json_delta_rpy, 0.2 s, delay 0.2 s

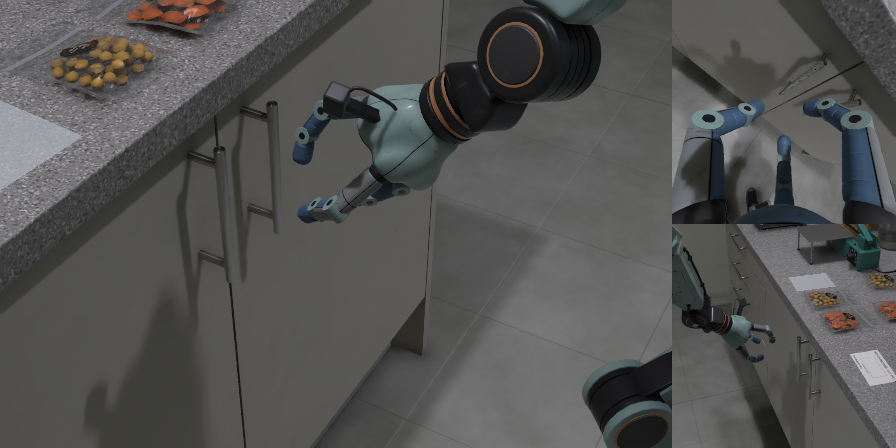R 524 -65 827, 59 -42 -69, -52 -85 7, 51, tips 0 -34 146, 29 17 146, -29 17 146. Camera 711 709 1424, -19 -75 -63, -97 25 -1

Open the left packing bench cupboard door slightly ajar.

{"arm": {"position": {"x": 5.3, "y": -8.7, "z": -14.6}, "rotation": {"roll": -2.1, "pitch": -4.6, "yaw": -3.8}}}
